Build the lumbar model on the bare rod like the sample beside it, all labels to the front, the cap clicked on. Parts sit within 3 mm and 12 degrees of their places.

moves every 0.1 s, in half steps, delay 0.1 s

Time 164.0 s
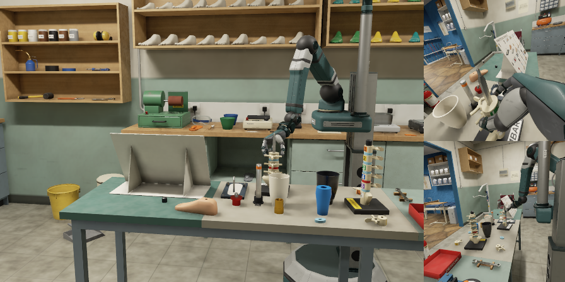C510 R571596679502564423401511506037t515511624i515583626m506544571e616477738

hold
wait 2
R500498500
R500490500
R501478502
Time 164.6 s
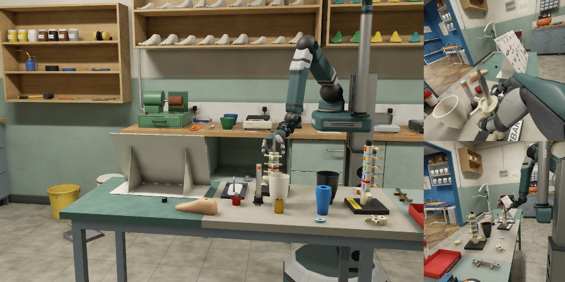C510 R571595679502564423401511506038t515510624i515583626m506544574e616477738

R504464516500502500500
R506450531500504500500
R509432540500504500500
R514418539502504501500
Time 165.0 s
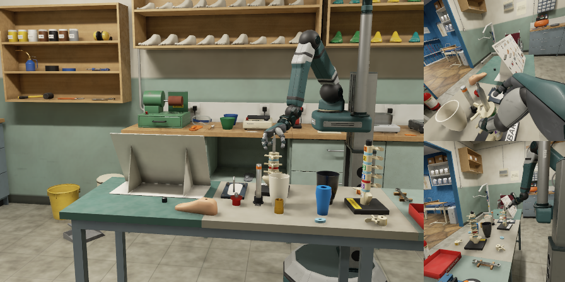C510 R572586684501564423401510508038t515510624i515583626m506544574e620470743

R511400520502500501500
R508388494504496501500
R513390468508488500500
R521408448512482501500
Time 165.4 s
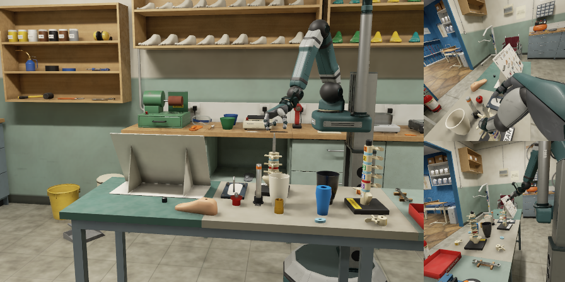C510 R574564686502566425401510506038t515510624i515583626m506544574e635457758

R529460421515472504500
R536518402519466507500
R538554396518464509500
R539566401516466511500
